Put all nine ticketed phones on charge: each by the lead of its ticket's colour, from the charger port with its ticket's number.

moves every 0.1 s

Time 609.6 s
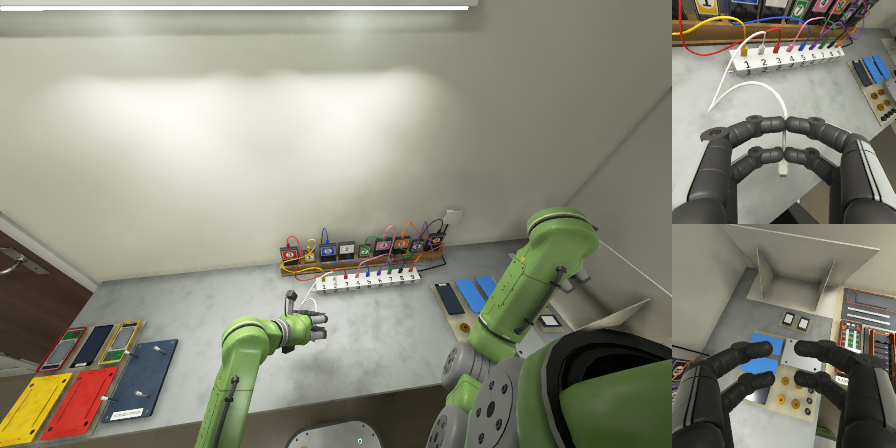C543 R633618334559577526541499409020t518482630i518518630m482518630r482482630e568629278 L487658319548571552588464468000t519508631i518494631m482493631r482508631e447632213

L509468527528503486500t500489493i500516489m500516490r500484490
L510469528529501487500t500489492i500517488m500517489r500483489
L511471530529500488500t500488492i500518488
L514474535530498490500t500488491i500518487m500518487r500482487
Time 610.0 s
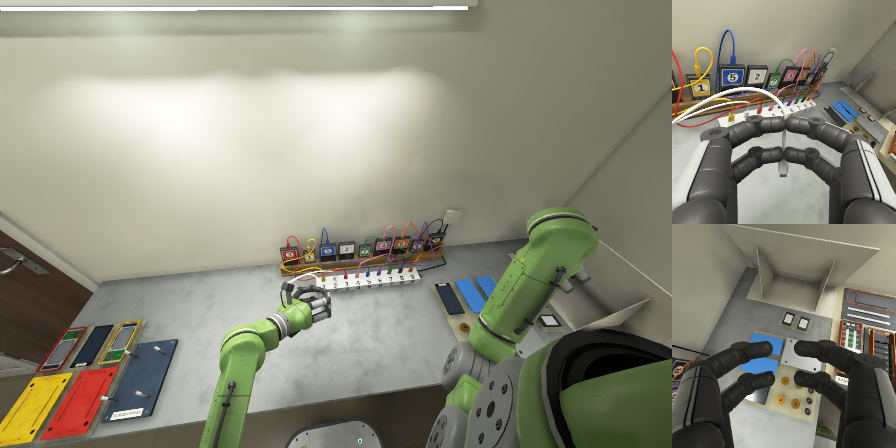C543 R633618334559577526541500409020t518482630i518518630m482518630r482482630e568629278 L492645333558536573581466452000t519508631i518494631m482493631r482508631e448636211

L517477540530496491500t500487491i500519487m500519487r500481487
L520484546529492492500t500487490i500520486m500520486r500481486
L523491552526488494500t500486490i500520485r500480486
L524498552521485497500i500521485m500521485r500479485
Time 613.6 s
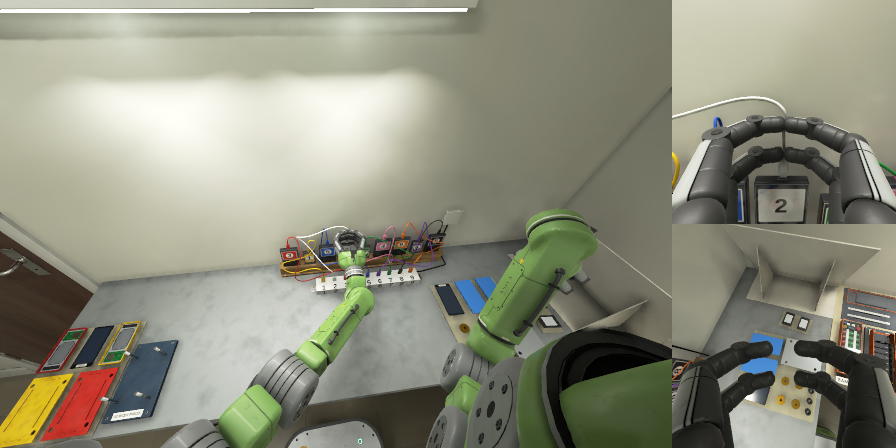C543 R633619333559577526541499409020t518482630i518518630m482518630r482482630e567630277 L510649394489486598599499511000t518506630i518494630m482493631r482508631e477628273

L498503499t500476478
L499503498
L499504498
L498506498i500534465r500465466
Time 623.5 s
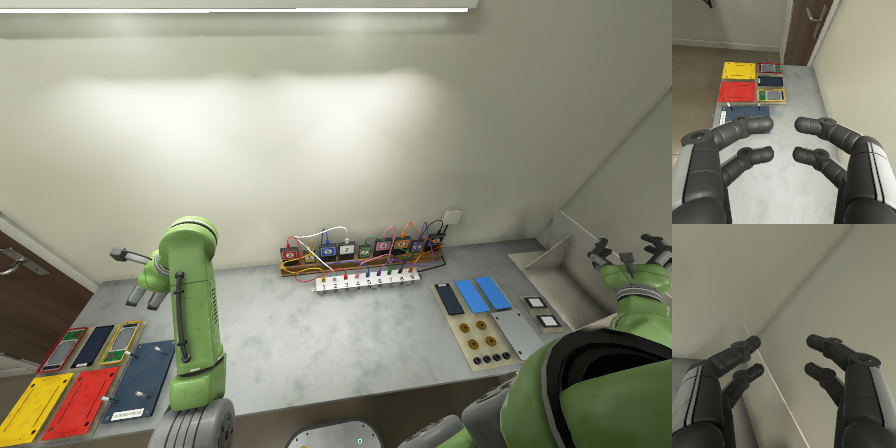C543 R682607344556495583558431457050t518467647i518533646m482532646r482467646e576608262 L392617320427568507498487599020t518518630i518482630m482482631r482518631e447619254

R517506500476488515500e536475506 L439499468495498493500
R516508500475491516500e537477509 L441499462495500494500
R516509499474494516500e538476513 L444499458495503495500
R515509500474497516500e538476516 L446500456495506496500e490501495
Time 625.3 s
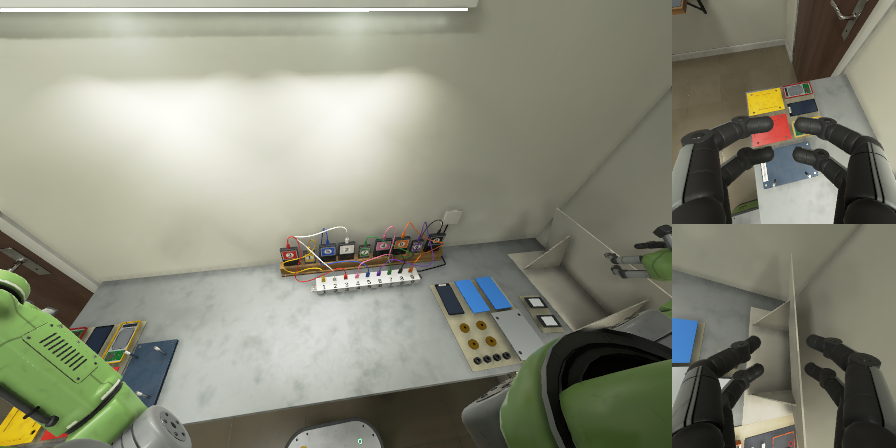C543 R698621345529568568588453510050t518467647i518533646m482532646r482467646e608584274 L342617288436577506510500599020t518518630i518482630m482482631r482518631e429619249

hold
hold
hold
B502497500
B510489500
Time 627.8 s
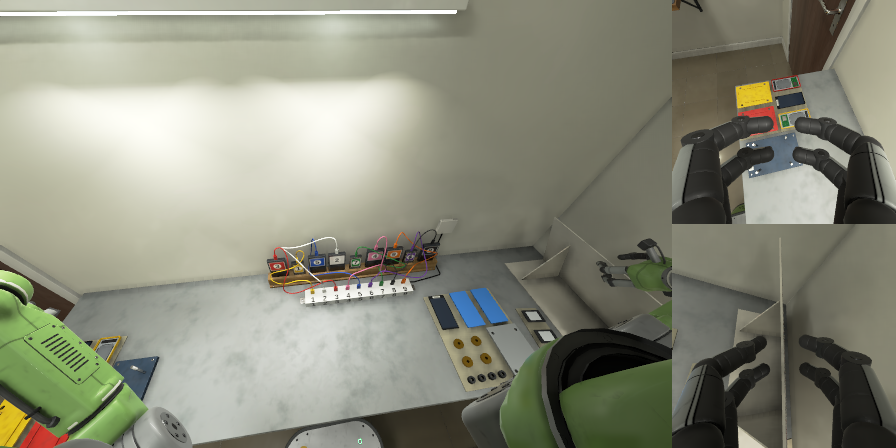C543 R700634346528567568588453510034t518474646i518524646m482525646r482475646e610588274 L342618288436577506510500599020t518518630i518482630m482482631r482518631e429619248

R505515498t500508498i500488497m500489497r500511497
R503510498t500501500i500499500m500499500r500501500
Rt500506499i500491498m500491498r500510498
R500501499t500498502i500505502m500503502r500496502
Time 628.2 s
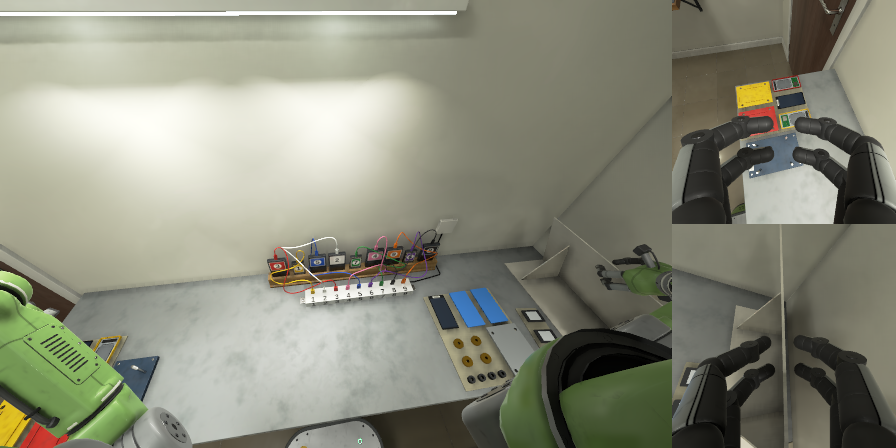C543 R702637346528567569587453510022t518480645i518517645m482518645r482483645e613590275 L342618288436577506510500599020t518518630i518482630m482482631r482518631e430619249

Rt500498501r500496501
Rt500502500i500499501m500499501r500501501
Rt500505500
Ri500495500m500495500
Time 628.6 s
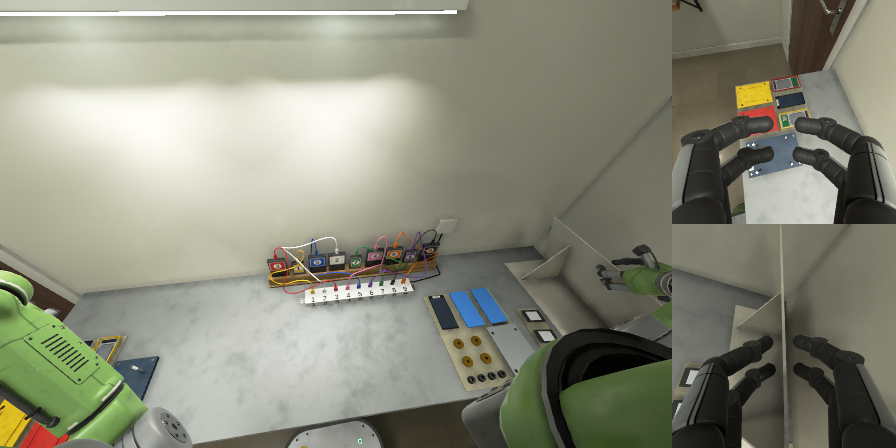C543 R702638346528567568588453510020t518482646i518518646m482518646r482482646e613590275 L342618288436577506510500599020t518518630i518482630m482482631r482518631e430619249

Rt500504500i500495500m500496500r500505500
Rt500505500i500495500m500496500r500504500
Rt500505500i500495500m500496500r500505500
Rt500504500i500495500m500496500r500505500
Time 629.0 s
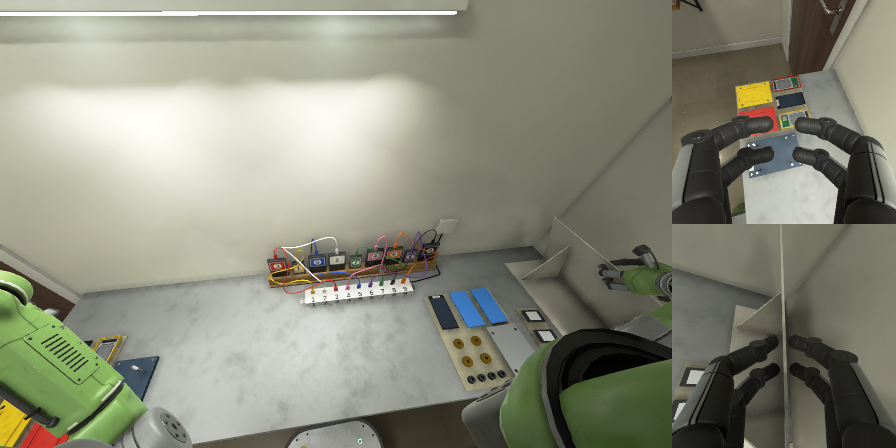C543 R702638346528567568588453510010t518487646i518513647m482514646r482487646e613590275 L342618288436577506510500599020t518518630i518482630m482482631r482518631e430619249

Rt500505500i500495500m500496500r500505500
Rt500505500i500495500m500496500r500505500
Rt500505500i500495500m500496500r500505500
Rt500505500i500499500m500496500r500505500
Rt500499500i500500499m500495500r500501500
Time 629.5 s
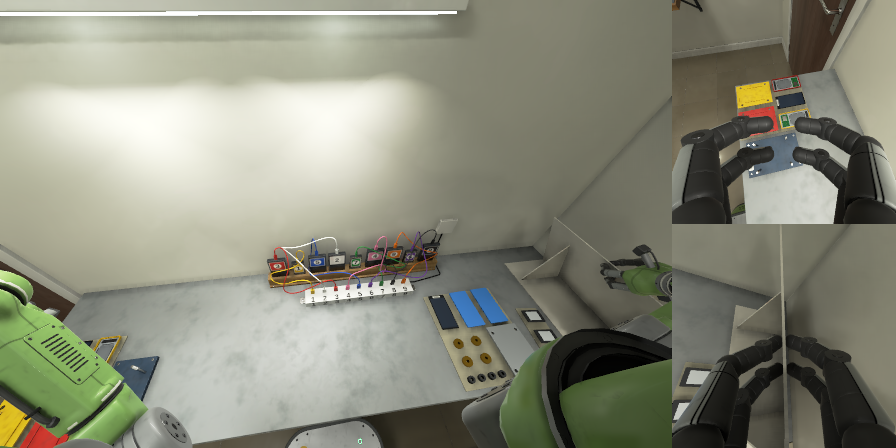C543 R702638346528567568588453510000t518493647i518509647m482509647r482493647e613590275 L342618288436577506510500599020t518518630i518482630m482482631r482518631e430619249

Rt500506497i500489495m500491496r500510496
Rt500518489i500471483m500474484r500526484
Rt500529481i500459471m500462471r500539470
Rt500531479i500458467m500460468r500542466
Rt500530480i500458468m500460469r500541467
hold
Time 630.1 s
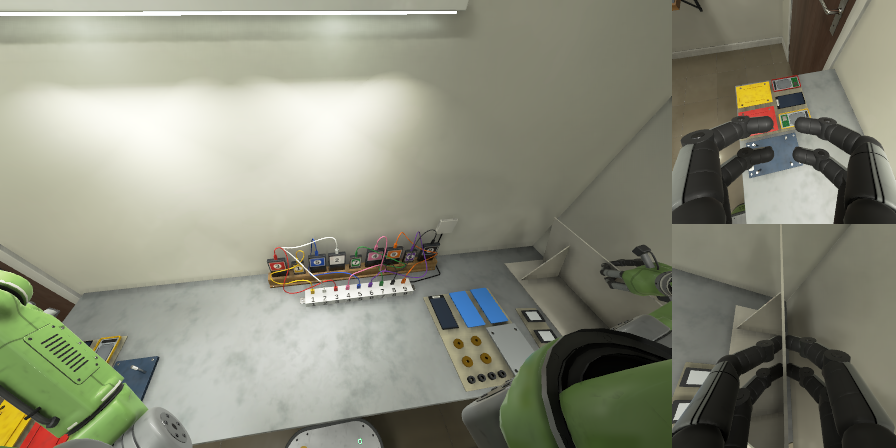C543 R702638346528567569588453510000t518494646i518506646m482507645r482494646e613590275 L342618288436577506510500599020t518518630i518482630m482482631r482518631e430619249

hold
R499491499e500500500
R499483499e500503500 Le500500500
R497472498
R493465495500501499500
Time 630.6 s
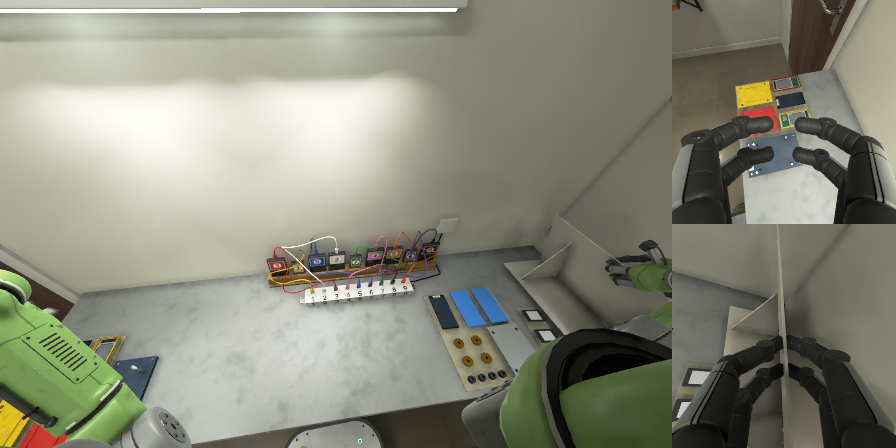C543 R702632346528567568588453510000t518495645i518507646m482506645r482494646e612590275 L342617288436577506510500599020t518518630i518482630m482482631r482518631e429618249

R483463490500505499500
R472469485500510500500
R468479485500513500500
R470488487500515500500
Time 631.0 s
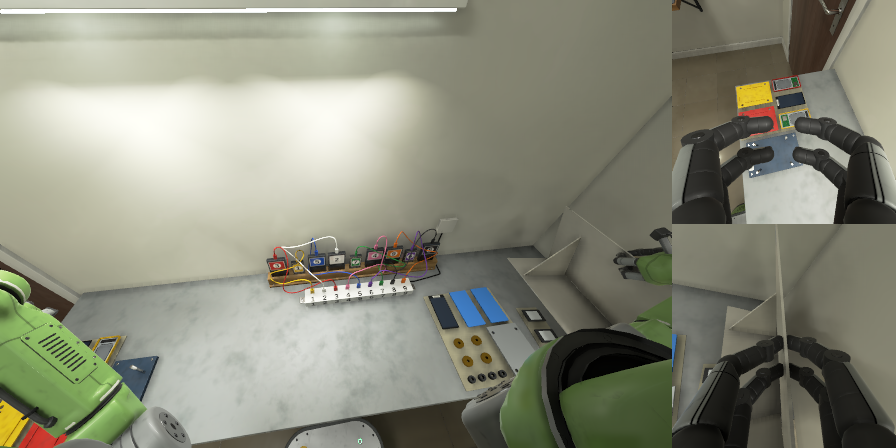C543 R693620341537567564588453500000t518495645i518507646m482507645r482495646e600591272 L342617288436577506510500599020t518518630i518482630m482482631r482518631e430618249

R475496488500515500500
R478499489500515500500
R480500490500515500500
R481498491500515500500
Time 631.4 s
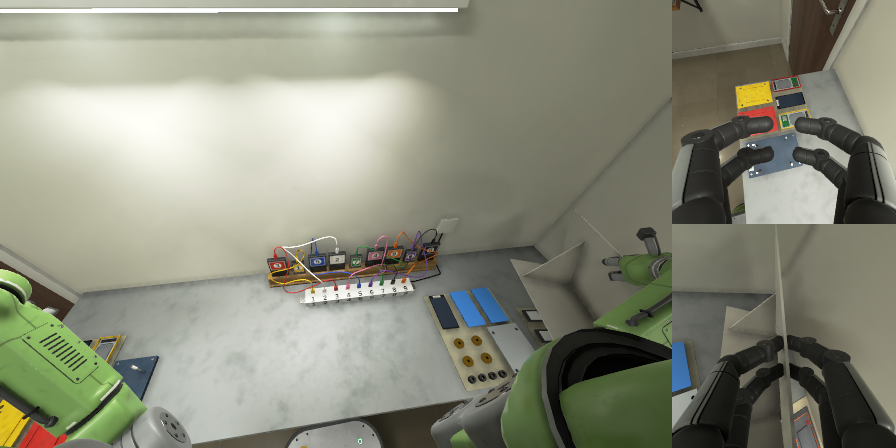C543 R685620337549567555586453481000t518495645i518507646m482507645r482495646e586596269 L342617288436577506510500599020t518518630i518482630m482482631r482518631e430618249

R481498491500515500500
R482498492500515499500
R484498492500515499500
R485498492500515500500
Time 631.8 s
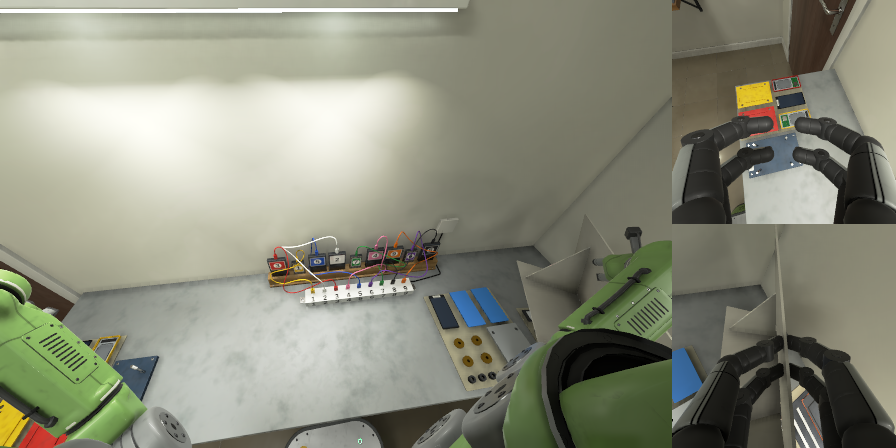C543 R678619334560567543580453463000t518495645i518507646m482507645r482495646e578601268 L342617288436577506510500599020t518518630i518482630m482482631r482518631e430618249

R487499493500515500500
R488499493499515500500
R489498493499515500500
R489498492500515499500
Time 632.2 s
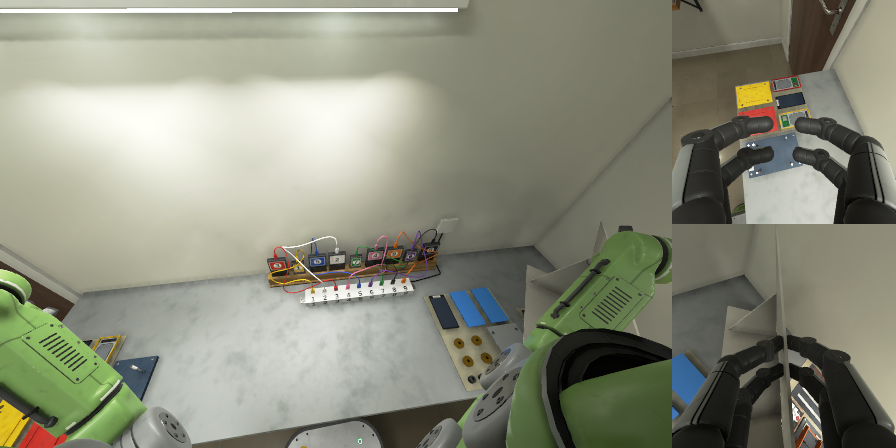C543 R673619331568567529570453447000t518495645i518507646m482507645r482495646e573604269 L342617288436577506510500599020t518518630i518482630m482482631r482518631e430618249

R490499493500515499500
R491499493500515500500
R492498494500515500500
R493499493499515500500
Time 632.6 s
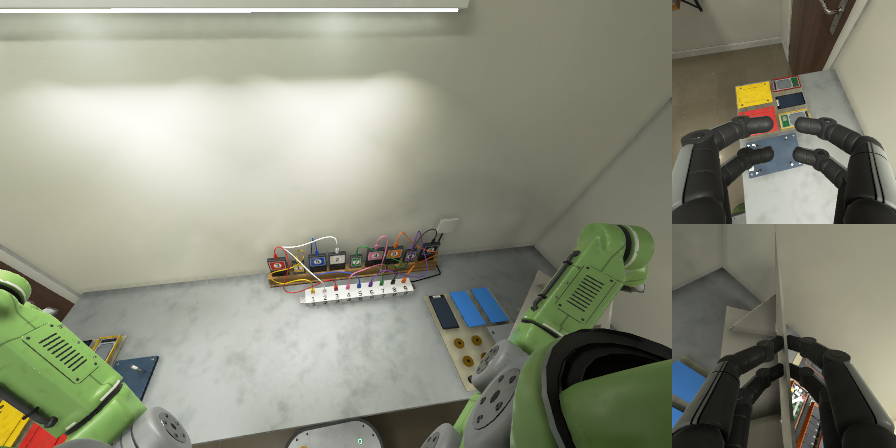C543 R670619328573567515557453433000t518495645i518507646m482507645r482495646e571605271 L342617288436577506510500599020t518518630i518482630m482482631r482518631e430618249

R493499493499515500500
R494499493500515500500
R496498494500514500500
R497498494500513500500
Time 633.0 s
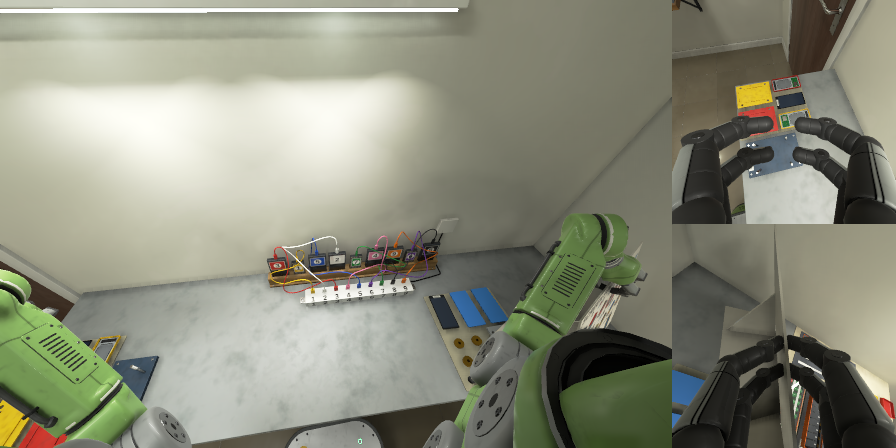C543 R668619325574567499542453422000t518495645i518507646m482507645r482495646e571603274 L342617288436577506510500599020t518518630i518482630m482482631r482518631e430618249

R498498495499511499500
R499499496499508499500
R499499497499504500500
hold
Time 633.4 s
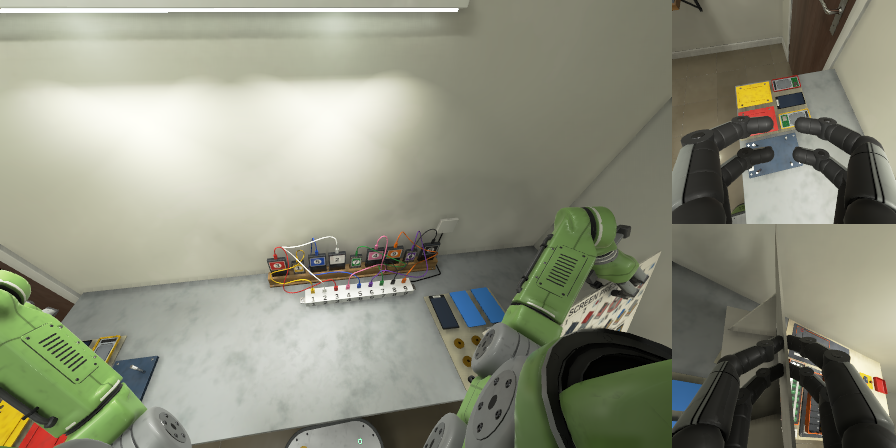C543 R668619323574567490532452418000t518495645i518507646m482507645r482495646e572602276 L342617288436577506510500599020t518518630i518482630m482482631r482518631e430618249

R499499498500500500500
hold
hold
B500502500
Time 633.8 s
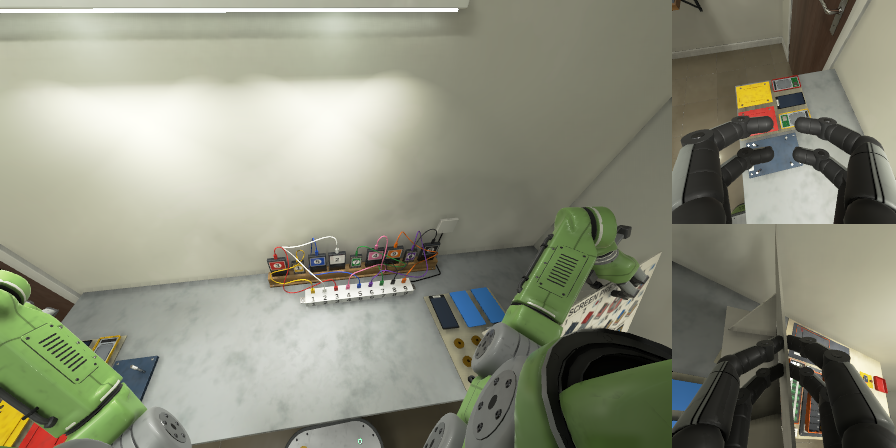C543 R668619323573567490532452418000t518495645i518507646m482507645r482495646e572602276 L342617288436577506510500599020t518518630i518482630m482482631r482518631e430618249

B501507500
B501513500
B501519500
B500524500
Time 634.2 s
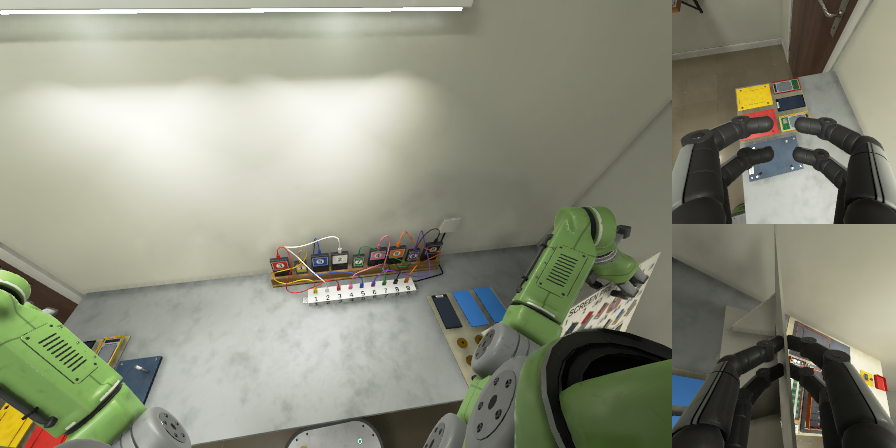C543 R667620323573567490532452418000t518495645i518507646m482507645r482495646e569602276 L342617288436576506510500599020t518518630i518482630m482482631r482518631e427618248

B501529500
B501534500
B501539500
B501543500
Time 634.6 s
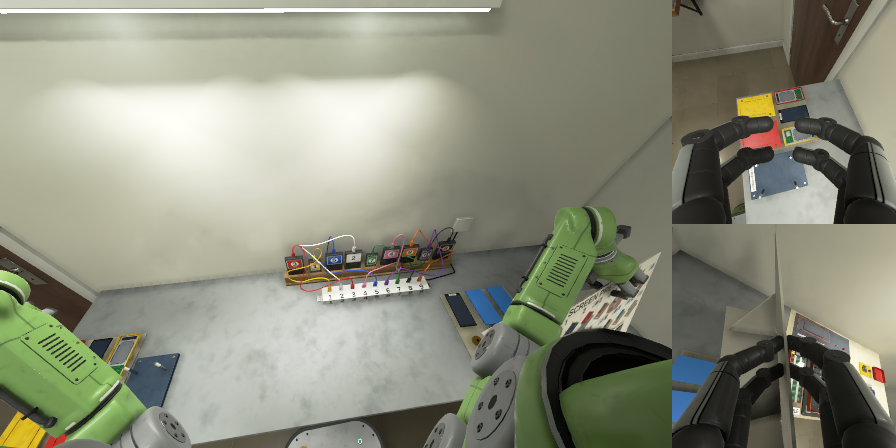C543 R667619323573567490532452418000t518495645i518507646m482507645r482495646e572602276 L342617288436577506510500599020t518518630i518482630m482482631r482518631e430618249

B502547500
B502552501
B501556501
B501559500
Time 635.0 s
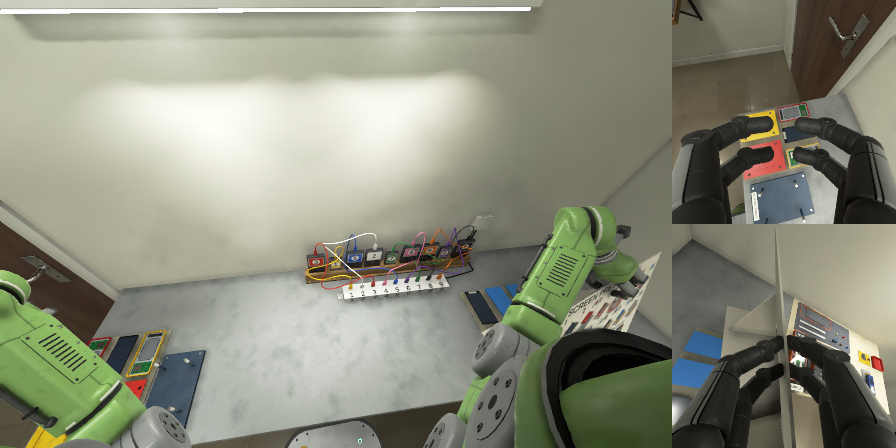C543 R667620323573567490532452418000t518495645i518507646m482507645r482495646e568602276 L342617288436577506510500599020t518518630i518482630m482482631r482518631e426618248

B502562500
B502565500
B502567501
B502569500
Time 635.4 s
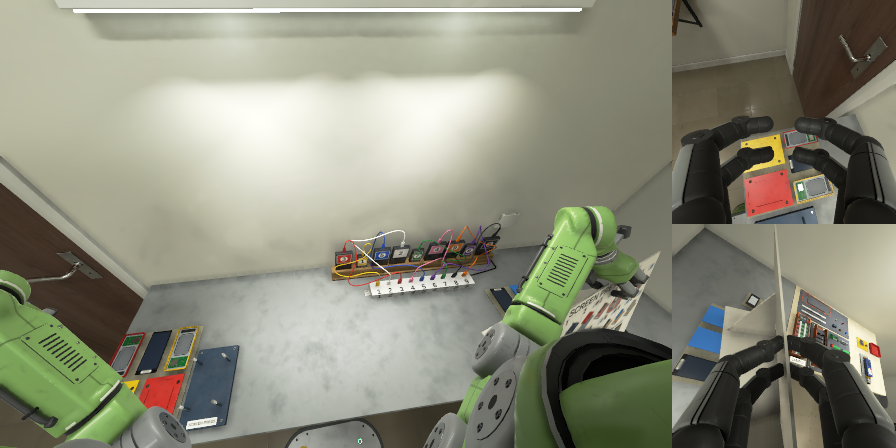C543 R668619323573567490532452418000t518495645i518507646m482507645r482495646e568602276 L342617288436577506510500599020t518518630i518482630m482482631r482518631e426618248

B502571500
B502573500
B502574501
B502574501
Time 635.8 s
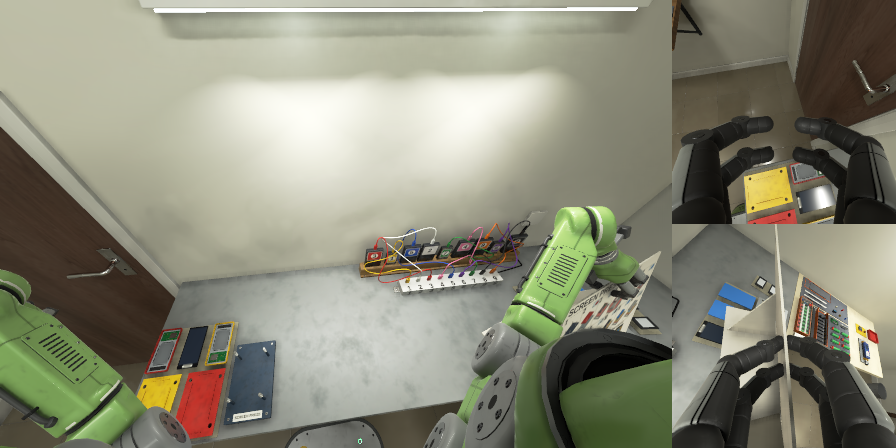C543 R668620323573567490532452418000t518495645i518507646m482507645r482495646e568602276 L342617288436577506510500599020t518518630i518482630m482482631r482518631e426618248

B502574500
B503573500
B503572500
B502571501
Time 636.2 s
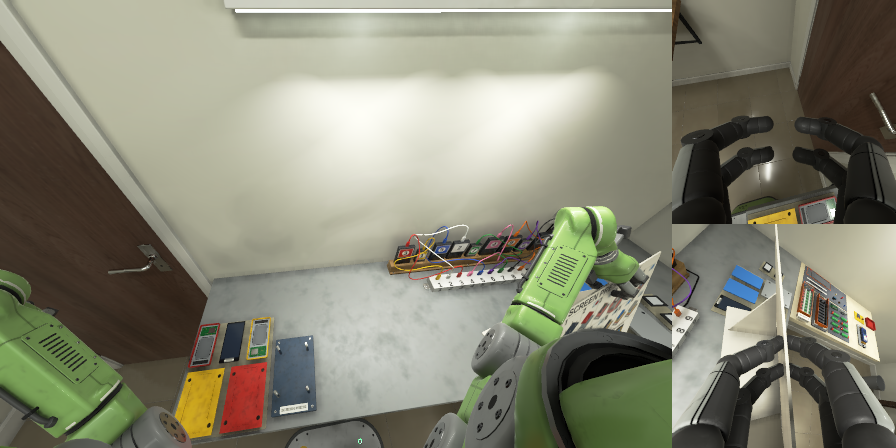C543 R668619324574567490532452418000t518495645i518507646m482507645r482495646e573602276 L342617288436577506510500599020t518518630i518482630m482482631r482518631e431618249

B502570501
B502568500
B502566500
B502563500
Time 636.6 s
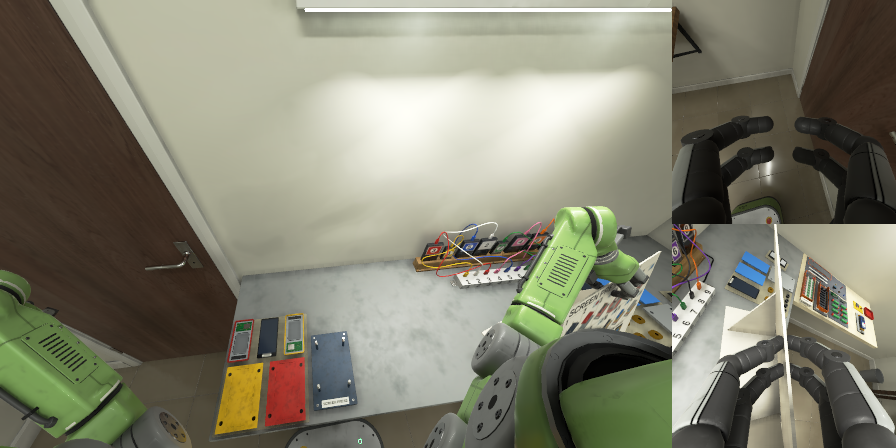C543 R668619323573567490532452418000t518495645i518507646m482507645r482495646e572602276 L342617288436577506510500599020t518518630i518482630m482482631r482518631e430618249

B502559501
B502556500
B501552500
B501548500
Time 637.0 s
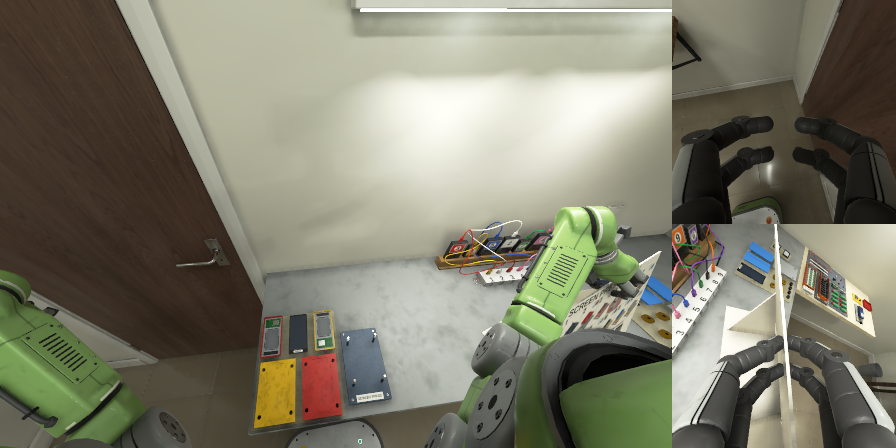C543 R668619323574567490532452418000t518495645i518507646m482507645r482495646e573602276 L343617288436577506510500599020t518518630i518482630m482482631r482518631e431618249

B501543501
B501539500
B501535500
B501530500
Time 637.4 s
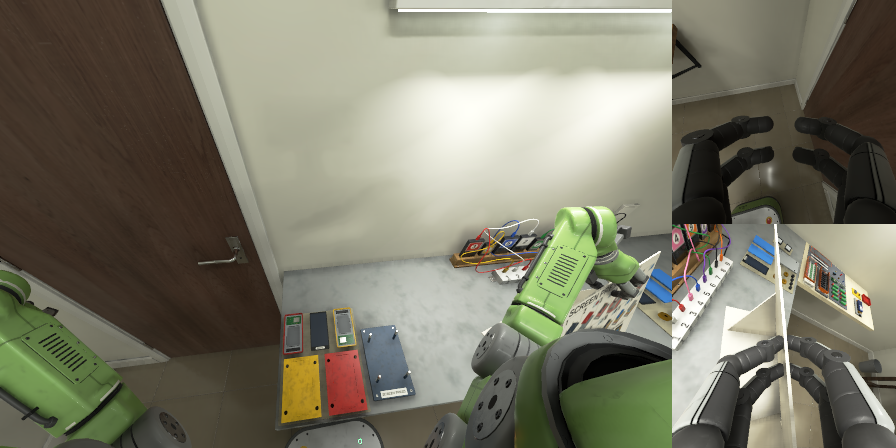C543 R668619323574567490532452418000t518495645i518507646m482507645r482495646e573602276 L343617288436577506510500599020t518518630i518482630m482482631r482518631e431618249

B501525500
B501519500
B501513500
B500508500
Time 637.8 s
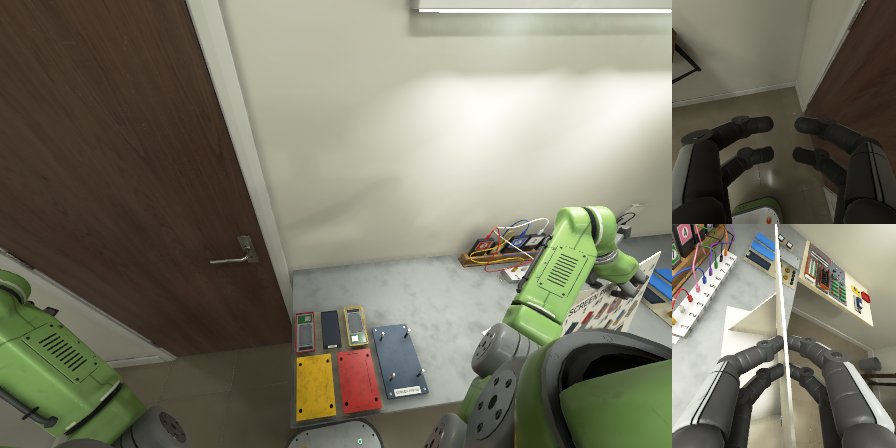C543 R668619323574567490532452418000t518495645i518507646m482507645r482495646e573602276 L343618288436577506510500599020t518518630i518482630m482482631r482518631e431618249

hold
hold
hold
Rt500528481i500458467m500460468r500540468
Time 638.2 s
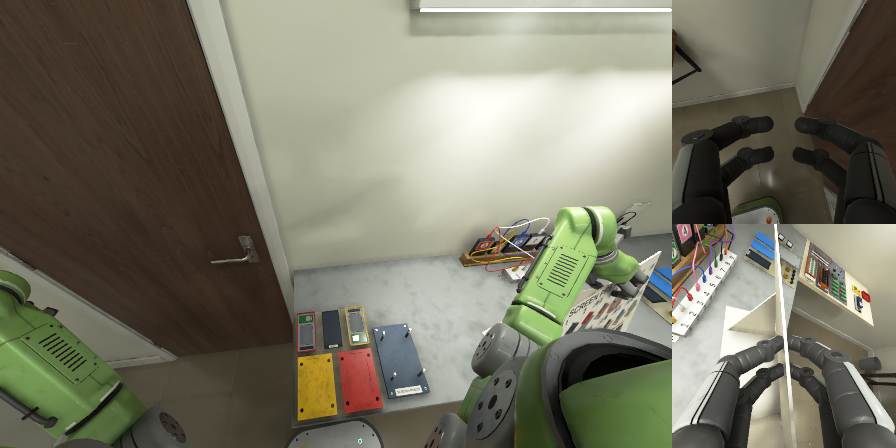C543 R668619323573567490532452418000t518495645i518507646m482507645r482495646e572602276 L342617288436577506510500599020t518518630i518482630m482482631r482518631e430618249

hold
hold
hold
hold
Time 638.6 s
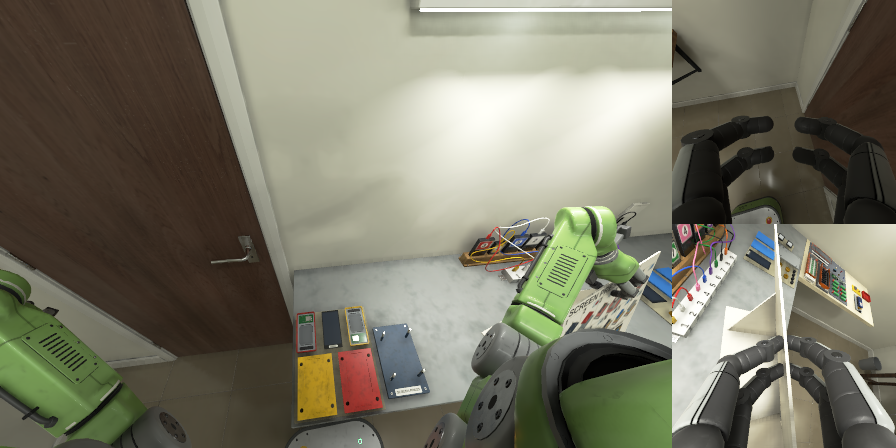C543 R668619323573567490532452418000t518495645i518507646m482507645r482495646e572602276 L342617288436577506510500599020t518518630i518482630m482482631r482518631e430618249

hold
R504500501500502500500 Le503496499
R509501504500505500500
R516504509500508500500
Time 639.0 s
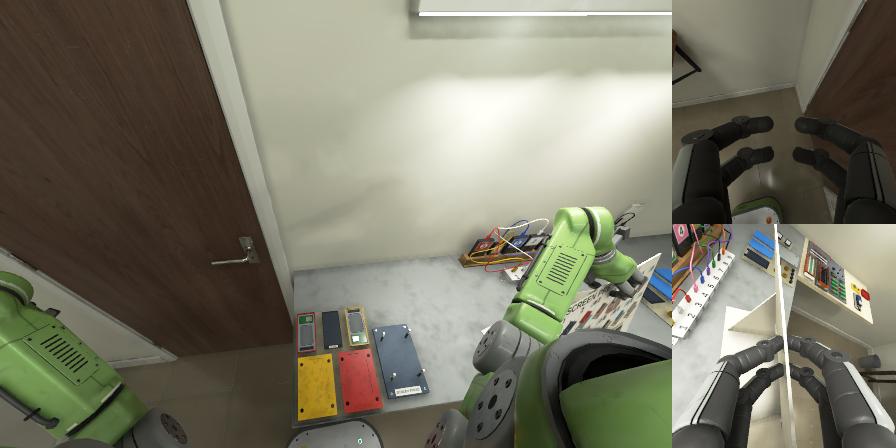C543 R670621324573567488529453417000t518495645i518507646m482507645r482495646e574602278 L342618288436577506510500599020t518518630i518482630m482482631r482518631e431618248

R521509512500510500500
R524514513500511500500e525496527 Le500499500
R523519512500511500500
R517522508500509500500
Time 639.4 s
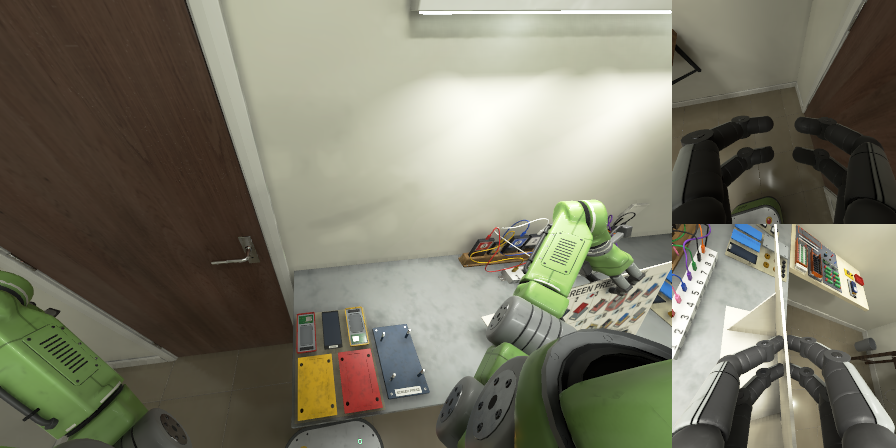C543 R678626329570568478519453414000t518495645i518507646m482507645r482495646e584599288 L342618288436577506510500599020t518518630i518482630m482482631r482518631e431618248

R510519504500505499500
R503515501
R499510500
R495508505
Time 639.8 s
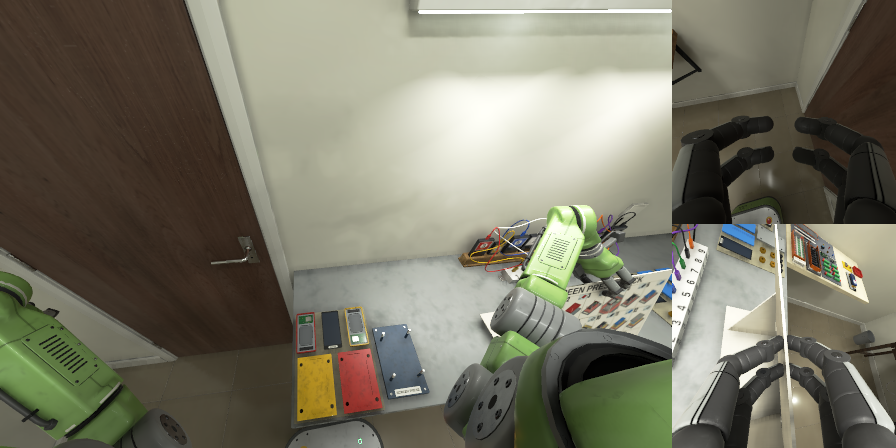C543 R681634331569567473513452413000t518495645i518507646m482507645r482495646e586600291 L342618288436577506510500599020t518518630i518482630m482482631r482518631e430617248

R494509512500500500500
R494509516
R495508516
R496505509
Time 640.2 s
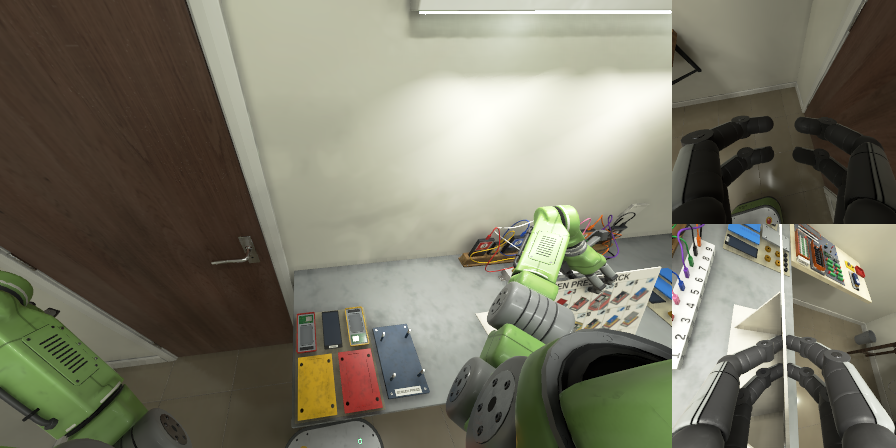C543 R680638337569567473512452413000t518495645i518507646m482507645r482495646e586600295 L342618288436577506510500599020t518518630i518482630m482482631r482518631e431617248

R498501502
hold
hold
R499502499t500522487i500466478m500467478r500533478
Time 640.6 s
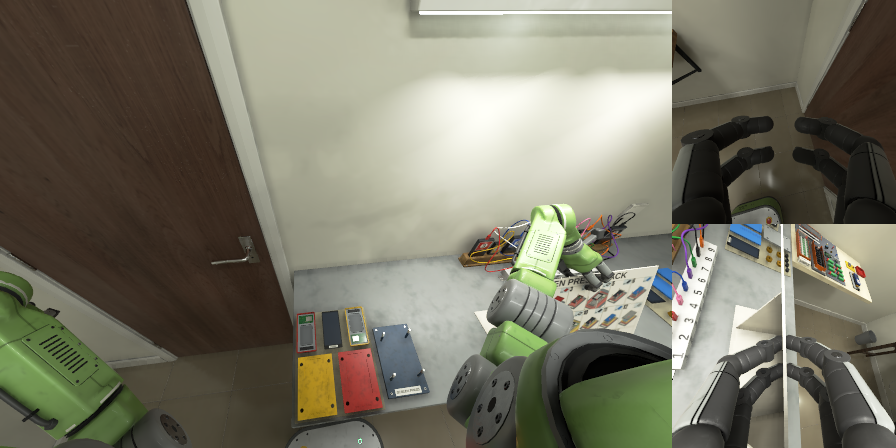C543 R679638338569567473512452413000t518495645i518507646m482507645r482495646e587599296 L342618288436577506510500599020t518518630i518482630m482482631r482518631e431618248

Rt500508496i500487494m500488494r500512494
Rt500499500i500500501m500500501r500499500
Rt500499500i500501500m500501500
Rt500498500i500501500m500501500r500499500
Rt500498500i500501499m500501499r500498500
Rt500494500i500504499m500504499r500493500
